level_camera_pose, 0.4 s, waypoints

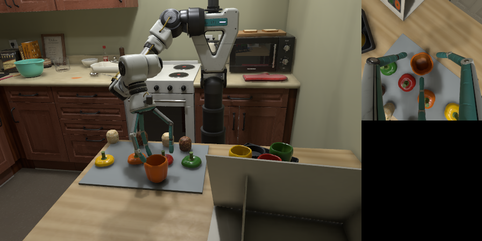R -103 442 739, 21 91 -36, -98 22 -3, 94, tips 0 -53 199, 46 27 200, -46 27 200. Base. Camera 544, -2 40 91, 100 4 0
R474611435521591464402522497094t500500500i500500500m500500500 B500500500

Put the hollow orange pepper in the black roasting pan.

R475618435521591464402521497077t500507499i494496500m506496500
